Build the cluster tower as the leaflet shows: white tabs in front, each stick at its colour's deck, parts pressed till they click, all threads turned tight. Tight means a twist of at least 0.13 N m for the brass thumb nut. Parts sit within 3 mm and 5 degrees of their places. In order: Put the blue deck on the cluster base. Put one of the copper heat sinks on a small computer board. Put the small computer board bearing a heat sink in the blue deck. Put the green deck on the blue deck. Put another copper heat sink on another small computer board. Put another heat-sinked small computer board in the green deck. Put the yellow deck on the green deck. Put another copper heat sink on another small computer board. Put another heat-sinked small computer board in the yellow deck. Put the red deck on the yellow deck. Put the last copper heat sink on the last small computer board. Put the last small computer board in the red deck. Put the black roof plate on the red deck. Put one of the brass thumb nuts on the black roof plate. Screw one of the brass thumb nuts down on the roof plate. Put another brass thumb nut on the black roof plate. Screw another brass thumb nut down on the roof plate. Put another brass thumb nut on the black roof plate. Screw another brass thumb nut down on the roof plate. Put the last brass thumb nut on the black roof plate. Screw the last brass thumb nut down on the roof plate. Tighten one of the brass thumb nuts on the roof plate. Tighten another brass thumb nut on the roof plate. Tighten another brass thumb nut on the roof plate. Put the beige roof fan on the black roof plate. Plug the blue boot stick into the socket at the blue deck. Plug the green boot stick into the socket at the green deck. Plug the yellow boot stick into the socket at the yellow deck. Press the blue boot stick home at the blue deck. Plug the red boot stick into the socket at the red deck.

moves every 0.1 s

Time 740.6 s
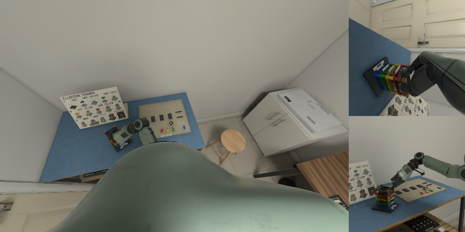C558 R403700332443569545439500421012t519534648i520578650m508552589r486549580e492667256

R501500503499481499500
R501501503499482499500
R501501503500487499500
R500500501500494499500
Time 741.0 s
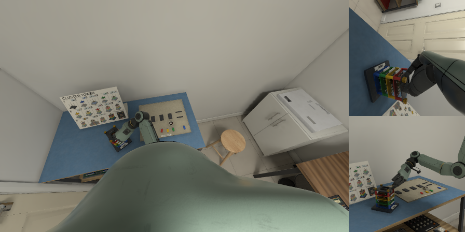C558 R403700332434569530458500409012t519534648i520578650m508552589r486549580e487665266

hold
hold
Rt500502500i500496500
Rt501504500i501494500
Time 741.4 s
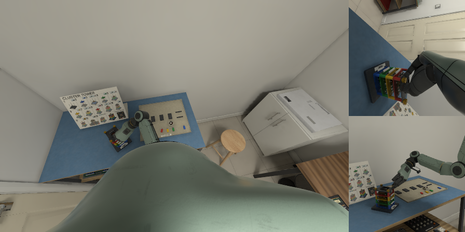C558 R402700332435569530459500409010t519535648i521576651m508552589r486549580e486665268

Ri501494500
Rt500504500i501493499
Rt500499500i501493499
Rt500499500i500498499
Rt501511497i502488496m500500499r500500498
Rt502522493i504478491m501500496r500500496
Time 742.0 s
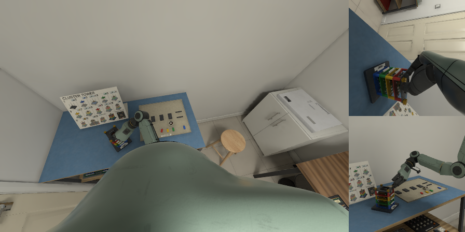C558 R402700332435569530459500409005t520537648i521571650m508552589r486549579e487665268

Rt503529489i506471487
Rm500500496r500500496
R500501500500504500500m500500496r500500497
R500501499500511500500m500500496r500500497
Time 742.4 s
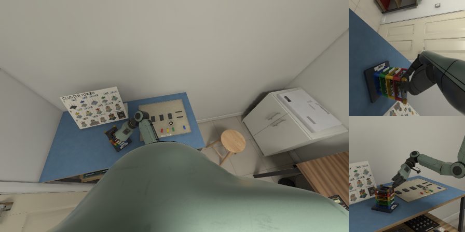C558 R402700332435569531457500410002t520540648i521570650m508552584r486549574e487665266

R499501498500517500500m500500496r500501497
R499501497500519500500
R499501497500520500500m500500496r500501497
R498501498501520500500
